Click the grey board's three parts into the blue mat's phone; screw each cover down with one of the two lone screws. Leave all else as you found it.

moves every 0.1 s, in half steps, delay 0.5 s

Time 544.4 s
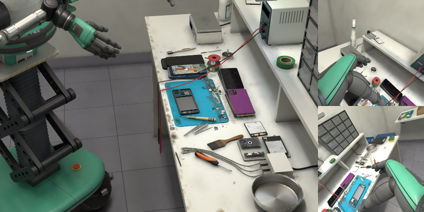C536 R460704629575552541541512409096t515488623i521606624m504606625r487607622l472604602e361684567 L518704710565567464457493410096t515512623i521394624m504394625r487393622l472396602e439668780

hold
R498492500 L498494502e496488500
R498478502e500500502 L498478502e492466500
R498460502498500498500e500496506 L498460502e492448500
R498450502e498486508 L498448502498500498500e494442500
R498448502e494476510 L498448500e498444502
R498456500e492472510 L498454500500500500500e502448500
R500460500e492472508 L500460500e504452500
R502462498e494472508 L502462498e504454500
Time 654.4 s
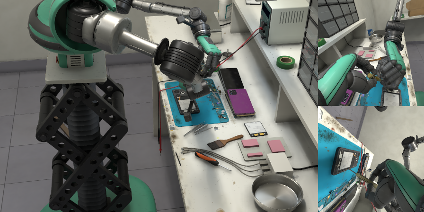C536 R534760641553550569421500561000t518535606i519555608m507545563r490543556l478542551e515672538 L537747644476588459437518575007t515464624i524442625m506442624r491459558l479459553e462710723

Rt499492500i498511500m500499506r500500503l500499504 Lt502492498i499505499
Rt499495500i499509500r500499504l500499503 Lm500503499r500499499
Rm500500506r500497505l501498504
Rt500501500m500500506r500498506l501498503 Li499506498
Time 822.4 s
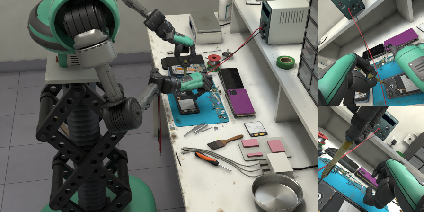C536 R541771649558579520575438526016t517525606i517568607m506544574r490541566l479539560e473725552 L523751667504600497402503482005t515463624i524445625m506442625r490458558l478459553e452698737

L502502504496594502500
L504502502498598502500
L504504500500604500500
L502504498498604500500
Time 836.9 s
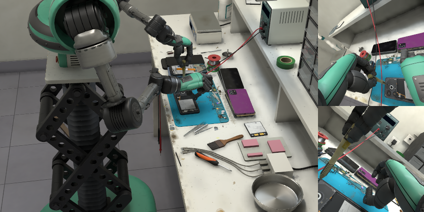C536 R541771649558579520575438526016t517525606i517568607m506544574r490541566l479539560e473725553 L522751667507600502423506437005t515464624i523445625m506443625r490457556l478458551e456710724

Lm500505498
Lt501493497i499504498m500504498
Lt500494498i500503499m500503498
Lt500495498i500502499
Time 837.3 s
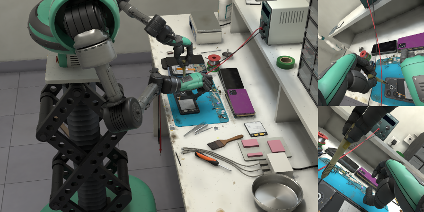C536 R541771649558579520575438526016t517525606i517568607m506544574r490541566l479539560e473725553 L522751667507600502423506437005t515464624i523445625m506442625r490457556l478458551e456710724

Lt500493498i499503499
Lt501491498i499504499m500504499
Lt501490497m500505498
Lt501490497i499505498
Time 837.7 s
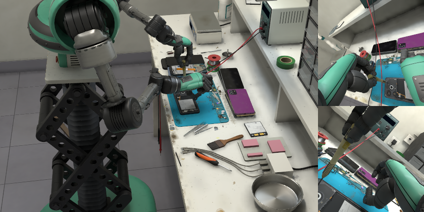C536 R541771649558579520575438526016t517525606i517568607m506544574r490541566l479539560e473725553 L522751667507600502423506437005t515464624i523445625m506442625r490457556l478458551e456710724

Lt501491497
Lt500493498
L498500498i499504499
L496500496m500504498
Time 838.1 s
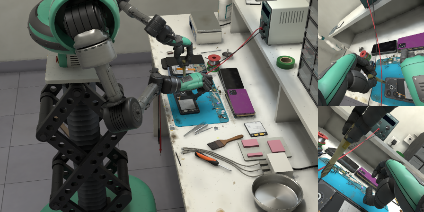C536 R541771649558579520575438526016t517525606i517568607m506544574r490541566l479539560e473725553 L522751667507600502423506437005t515463624i524444625m506442625r490457556l478458551e456710724

hold
hold
Lt501493498
hold
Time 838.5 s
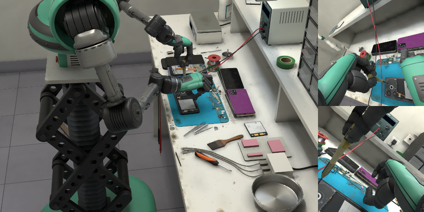C536 R541771649558579520575438526016t517525606i517568607m506544574r490541566l479539560e473725553 L522751667507600502423506437005t515463624i524445625m506442625r490457556l478458551e456711724

Lt501494498m500504499
Lt500494498
Li499503499m500503499
hold
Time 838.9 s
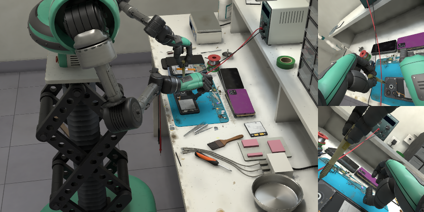C536 R541771649558579520575438526016t517525606i517568607m506544574r490541566l479539560e473725553 L522751667507600502423506437005t515464624i524445625m506442625r490457556l478458551e456711724

hold
L500498502
hold
hold
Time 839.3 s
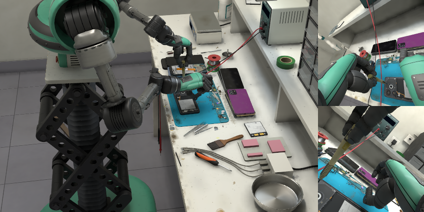C536 R541771649558579520575438526016t517525606i517568607m506544574r490541566l479539560e473725553 L522751667507600502423506437006t515464624i524445625m506442625r490457556l478458551e456711724

hold
hold
hold
hold
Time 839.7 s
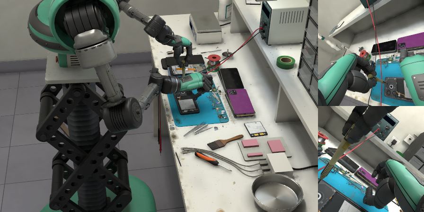C536 R541771649558579520575438526016t517525606i517568607m506544574r490541566l479539560e473725553 L522751667507600502423506437006t515464624i523445625m506442625r490457556l478458551e456711724

L500500500
L500502500
hold
L500502498
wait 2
Lt501492498i499504498m500504498
Lt501491497
hold
